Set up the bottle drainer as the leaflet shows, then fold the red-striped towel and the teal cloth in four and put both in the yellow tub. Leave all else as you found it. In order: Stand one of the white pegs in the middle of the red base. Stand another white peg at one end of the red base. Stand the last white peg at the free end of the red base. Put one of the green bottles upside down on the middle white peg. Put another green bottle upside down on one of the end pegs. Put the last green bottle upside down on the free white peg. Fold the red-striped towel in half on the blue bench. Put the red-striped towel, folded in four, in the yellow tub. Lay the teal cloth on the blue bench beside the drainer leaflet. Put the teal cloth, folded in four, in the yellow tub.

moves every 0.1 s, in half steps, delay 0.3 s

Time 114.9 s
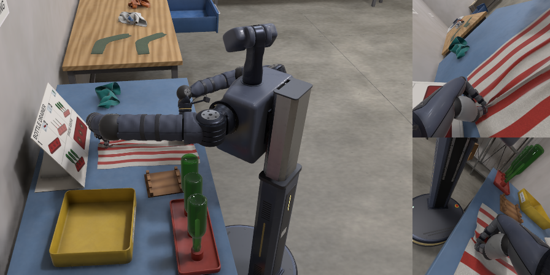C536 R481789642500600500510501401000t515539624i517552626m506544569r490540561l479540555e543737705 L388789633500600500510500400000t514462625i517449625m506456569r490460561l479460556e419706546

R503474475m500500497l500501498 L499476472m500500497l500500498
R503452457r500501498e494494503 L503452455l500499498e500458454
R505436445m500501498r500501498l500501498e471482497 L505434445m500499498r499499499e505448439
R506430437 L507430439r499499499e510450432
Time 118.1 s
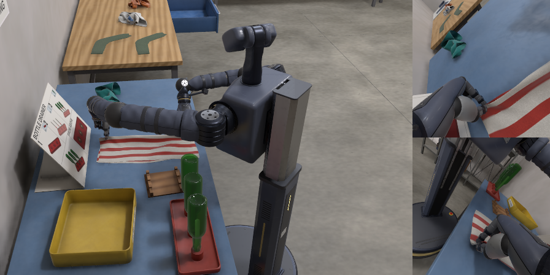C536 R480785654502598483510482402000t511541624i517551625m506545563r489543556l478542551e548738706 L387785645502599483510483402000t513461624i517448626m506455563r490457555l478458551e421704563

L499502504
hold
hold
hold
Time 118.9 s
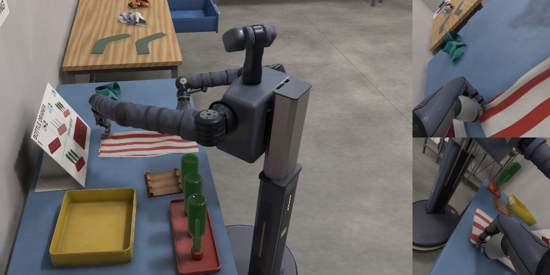C536 R479787663502599483510483402000t511542623i517551625m506545563r489543556l478542551e549737706 L386787653501599483510483402000t513460624i517448626m506455563r490457555l478458551e426710574

Rt504480501i498522500m500499507 Lt501520501i498479499m500500507r500501503
Rt501490501i499510500m500499504r500499503 Lt500510501i499490500r500500502l500501503
Rt500497500l500500502 Li500499500m500500502r500500502
Lt500499500m500500501
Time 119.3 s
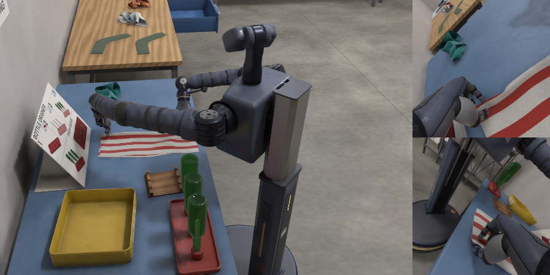C536 R479787663502599483510483402013t515527624i515567626m506544572r490541564l479539557e549737706 L386787653501598482510482402013t515473624i516432626m506457571r490459563l479460558e426710575

R500488502i500499500 L500486502r500500502
R500468504 L500466504e498474498
R503448508498502502500t500493500i500506500 L504448501500506498500t500507500i500493500e497464494
R506438513494506503500 L514440498500514496500
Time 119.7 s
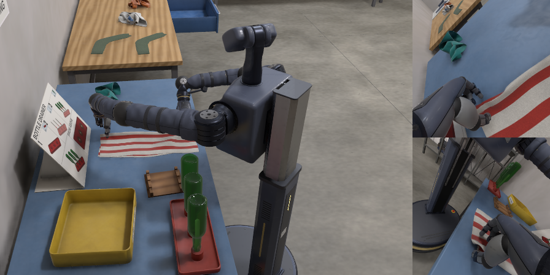C536 R479787663502599483510483402022t515521624i515573626m506544574r490540566l479539559e549737706 L386787653501598482510482402022t515479624i515427626m506457574r490459565l478461560e426710575

R512432529489518509500 L532452494499528494500
R520434546480532519500 L551478488499546490500
R527436559475540523500i500501500 L563492484498556486500
R530436565471544526500 L566496482498558486500
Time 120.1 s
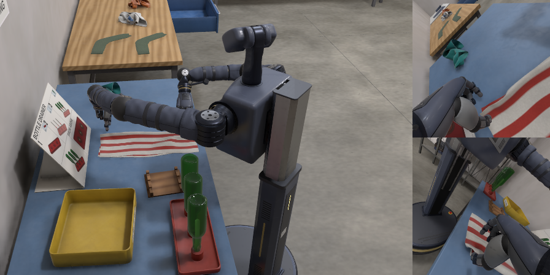C536 R480775665499598480507480402030t515516624i515578626m506544574r490540566l479539559e551733709 L388776653502598482502482402030t515484624i515422626m506456574r490459566l478461560e425704574

R530438563469544526500 L566498480498558486500e501508506
R530440563471544526500 L564498478498560484500e506506515
R530440563471546526500 L564498480498560484500
R530440561469546526500 L564498482498558486500
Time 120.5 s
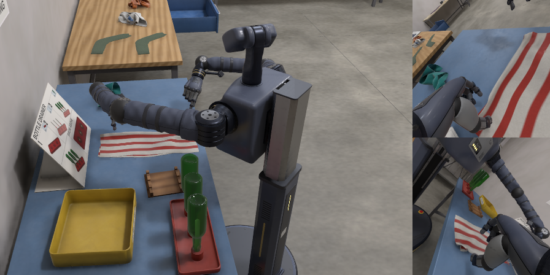C536 R484760677474590466482461410032t515514624i515579626m506544574r490540566l479539559e573729712 L402774650503598480460483410032t515485624i515421626m506456574r490459566l478461560e424705571

R530442561471546528500 L566498482496558486500
R530442561471546528500 L566498480496560486500
R529440559469544528500 L564498480498558486500e511504525
R527440557471544528500 L562498482498556486500e513498525
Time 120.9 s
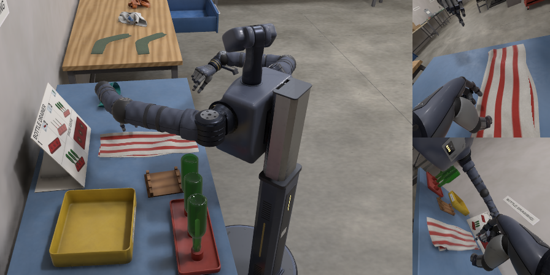C536 R490746691445574461465437431032t515514624i515579626m506544574r490540566l479539559e595723709 L416773646503598478423489437032t515485624i515421626m506456574r490459566l478461560e425707574

R525440557473548524500 L552498483497548488500
R523440556472550520500 L541500487497538490500
R520436550475552511500 L525500493499522494500
R515434542478554499500e532410462 L510500497500508498500
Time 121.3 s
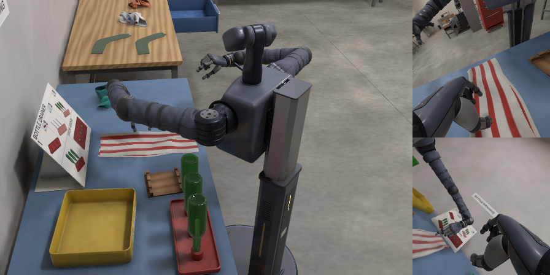C536 R495732704420553471460417460032t515514624i515579626m506544574r490540566l479539559e611709704 L430773642503597475403497476032t515485624i515421626m506456574r490459566l478461560e427708579

R510438529480552482500
R504444516482546470500
R499452504485538460500
R493458495488530451500
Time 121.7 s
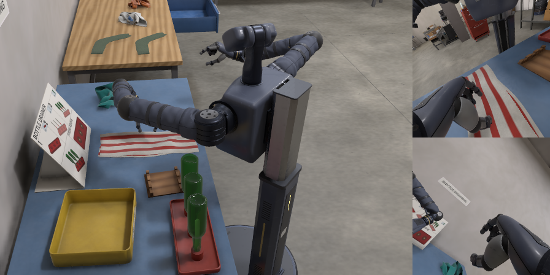C536 R499717716412547496454412493032t515514624i515579626m506544574r490540566l479539559e618688698 L434773640502597474400500490032t515485624i515421626m506456574r490459566l478461560e429709581

R491464491490528449500
R489466491490528449500e481450490
R491470493493522457500e470452500
R493478495494516467500e468454500
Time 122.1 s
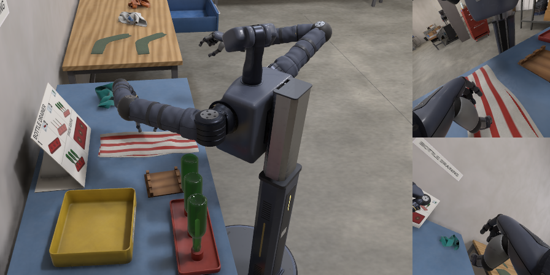C536 R499708716433573511429432517032t515514624i515579626m506544574r490540566l479539559e623674688 L434773640502597474400500490032t515485624i515421626m506456574r490459566l478461560e429709581

R496486499496512480500e475464497
R498494498499504492500
hold
hold
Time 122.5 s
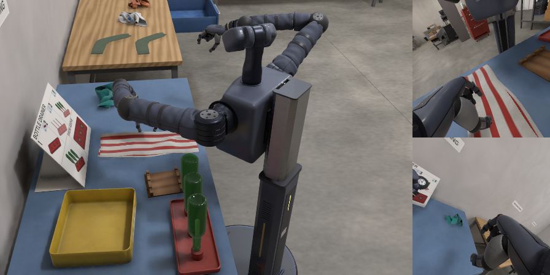C536 R498703715459590515416457532032t515514624i515579626m506544574r490540566l479539559e617664687 L434773640502597474401500490032t515485624i515421626m506456574r490459566l478461560e429708581

hold
R500496500 L500496500
R500488500e500486498 L500488500e500486502
R500474500e500472498 L500474500e500472502
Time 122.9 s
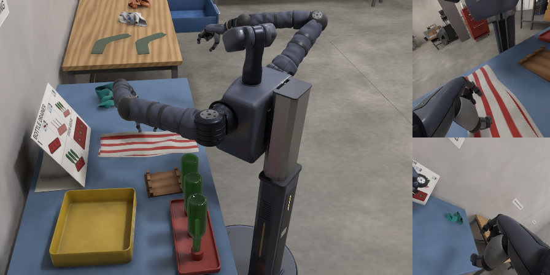C536 R498703715461591515415458533032t515514624i515579626m506544574r490540566l479539559e616662687 L434773640502597474401500490032t515485624i515421626m506456574r490459566l478461560e429709581

R500462500e500464500 L500462500e500462502
R502454500e500462500 L500454498e500458500
R500452500e502458500 L500450498e500456498
R500452500e500458500 L500452500e500456500
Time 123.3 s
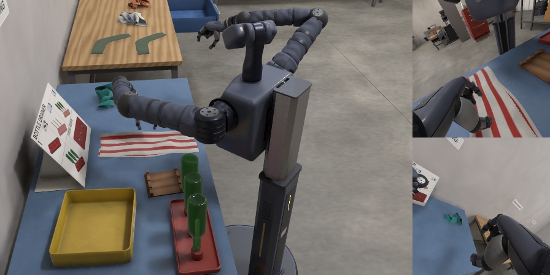C536 R498699715461591515415458533032t515514624i515579626m506544574r490540566l479539559e616659687 L434769640503597474401500490032t515485624i515421626m506456574r490459566l478461560e429705582

R500456500e500458500 L500458500e500458502
R500460500e500458500 L500460500e500460502
R500460500e500458500 L500460500e500460502
R500460498e500458500 L500460500e500460502
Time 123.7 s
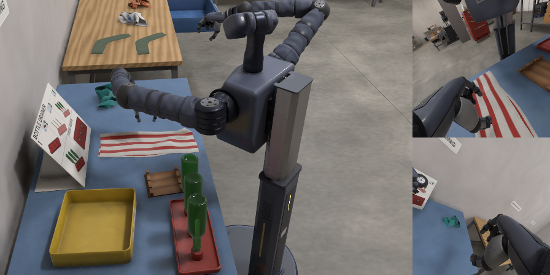C536 R498688715461591515415458533032t515514624i515579626m506544574r490540566l479539559e616650687 L434758640502597474401500490032t515485624i515421626m506456574r490459566l478461560e428696581

R500458498e500458500 L500460500e500460502
R500458500e500458500 L500458498e500458500
R500456500e500458500 L500456498e500458500
R500458500e500458500 L500458500e500458502
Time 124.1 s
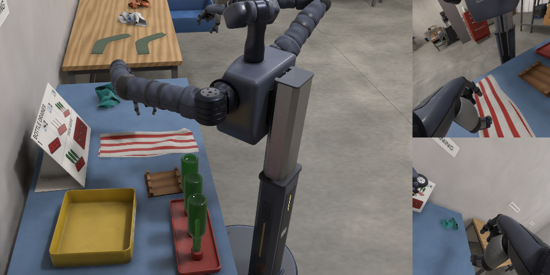C536 R498679715461591515415458533032t515514624i515579626m506544574r490540566l479539559e616640687 L434749640502597474401500490032t515485624i515421626m506456574r490459566l478461560e429687581

R500460500e500458500 L500460500e500460502
R500460500e500458500 L500460500e500460502
R500464500e500460500 L500464500e500462502
R500476500e500464500 L502474500e502468504
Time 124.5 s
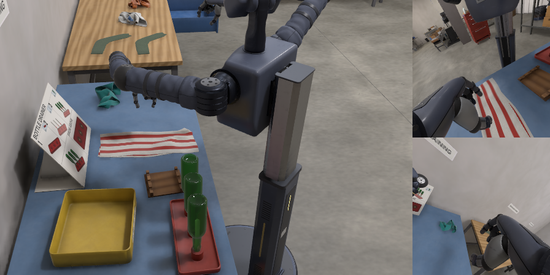C536 R498669715461591515415458533032t515514624i515579626m506544574r490540566l479539559e616631687 L434740640502597474401500490032t515485624i515421626m506456574r490459566l478461560e429677581

R500488498e500480502 L502488498
hold
R500500500
hold
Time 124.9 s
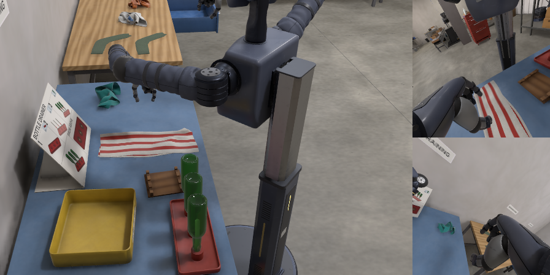C536 R498663715461591515415458533032t515514624i515579626m506544574r490540566l479539559e616622687 L434733640502597474401500490032t515485624i515421626m506456574r490459566l478461560e429669582

hold
L500498500
hold
L500502498496498500500
L499504494494496503500
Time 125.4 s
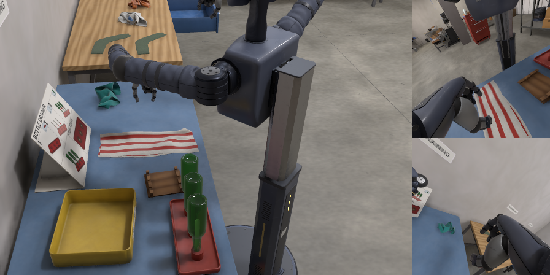C536 R498663715461591515415458533032t515514624i515579626m506544574r490540566l479539559e616622687 L434733640502597474401500490032t515485624i515421626m506456574r490459566l478461560e429668581

L499508490491494505500
L498510486487492510500
L498512482485490512500e497506490
L497514478483486512500e495512489
L499518476480484515500e497514490
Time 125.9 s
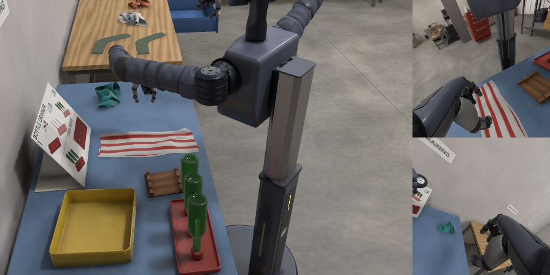C536 R498663715461591515415458533032t515514624i515579626m506544574r490540566l479539559e616622687 L434734639501595470401497487032t515485624i515421626m506456574r490459566l478461560e429668582

L497518476476482519500e499510492
L497520472474480521500e497510494
L498522470475478523500e496510486
L498524468475474527500e494510485
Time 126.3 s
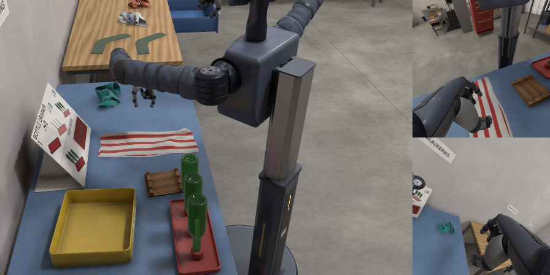C536 R498663715461591515415458533032t515514624i515579626m506544574r490540566l479539559e616622687 L433737634496590457403485478032t515485624i515421626m506456574r490459566l478461560e428670580

L496524468475472529500e495510489
L498526468476470531500e495514491
L498526468476468535500e496516484
L498526468479466539500e494514487
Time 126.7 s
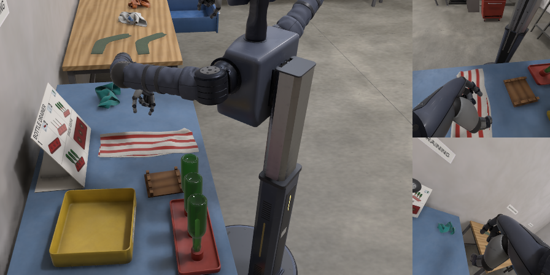C536 R498663715461591515415458533032t515514624i515579626m506544574r490540566l479539559e616622687 L433741627490579439413463467032t515485624i515421626m506456574r490459566l478461560e427673577

L498528470481466541500e496512484
L499528472483464542500e496514486
L499528474487460544500e496516482
L499530476491460545500e496518480
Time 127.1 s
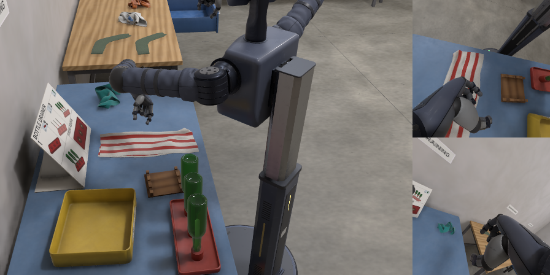C536 R498663715461591515415458533032t515514624i515579626m506544574r490540566l479539559e616622687 L432747619488563423436436458032t515485624i515421626m506456574r490459566l478461560e426676574

L499530478496460547500e496516480
L500532480500458548500e496514480
L500530486504458548500e498516480
L499530490510458547500e498516480
